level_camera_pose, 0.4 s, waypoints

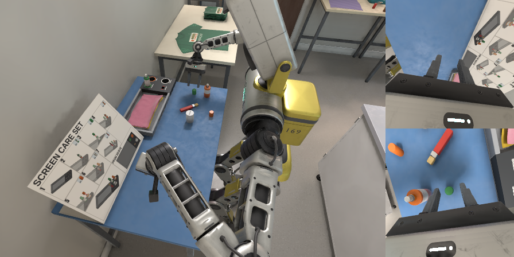R 8 773 970, -13 88 -45, -97 -1 25, 48. L -126 630 322, -24 93 26, -93 -30 21, 40. Base. Camera 839, 0 77 64, 100 0 0
R502693493487588455403499525048 L468657330476593526407470521040 B500500500

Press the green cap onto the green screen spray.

R504696492490588454402500522048 L468657331
